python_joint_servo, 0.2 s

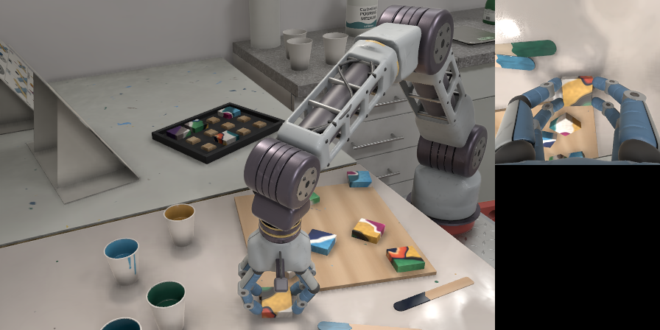R joints -29 37 73 -8 75 52, 885 277 922, -2 -16 -99, 94 -34 4, 45, tips 18 -30 147, 18 30 146, -18 30 147, -18 -30 147. Torso joints 269. Camera 1116 843 1484, -29 -84 -47, -94 34 -5
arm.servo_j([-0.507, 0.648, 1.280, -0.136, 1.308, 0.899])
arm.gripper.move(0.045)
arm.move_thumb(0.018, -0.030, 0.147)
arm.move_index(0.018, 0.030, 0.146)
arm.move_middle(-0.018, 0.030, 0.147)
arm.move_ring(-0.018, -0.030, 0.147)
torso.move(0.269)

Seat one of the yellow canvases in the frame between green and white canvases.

arm.servo_j([-0.501, 0.629, 1.261, -0.136, 1.345, 0.888])
arm.gripper.move(0.030)
arm.move_thumb(0.018, -0.027, 0.146)
arm.move_index(0.018, 0.025, 0.145)
arm.move_middle(-0.018, 0.025, 0.145)
arm.move_ring(-0.018, -0.025, 0.145)
